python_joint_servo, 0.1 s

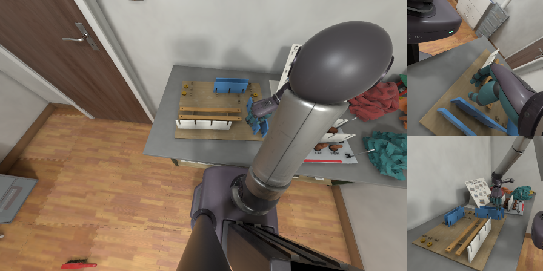R joints -4 23 -30 110 37 83 -150, 375 -30 120, 0 1 -100, -32 95 1, 20, tips 14 29 124, 24 64 126, 7 64 126, -10 40 66, -21 39 59. Torso joints 606. Base. Camera 4 162 671, 44 6 -90, 14 -99 0
arm.servo_j([-0.078, 0.393, -0.518, 1.915, 0.645, 1.445, -2.625])
arm.gripper.move(0.020)
arm.move_thumb(0.014, 0.029, 0.124)
arm.move_index(0.024, 0.064, 0.126)
arm.move_middle(0.007, 0.064, 0.126)
arm.move_ring(-0.010, 0.040, 0.066)
arm.move_little(-0.021, 0.039, 0.059)
torso.move(0.606)
base.move(0.000, 0.000, 0.000)

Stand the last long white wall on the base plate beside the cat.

arm.servo_j([-0.243, 0.403, -0.401, 1.876, 0.555, 1.473, -2.676])
arm.move_thumb(0.015, 0.029, 0.124)
arm.move_middle(0.007, 0.064, 0.125)
arm.move_little(-0.021, 0.040, 0.059)
base.move(0.000, 0.000, 0.001)
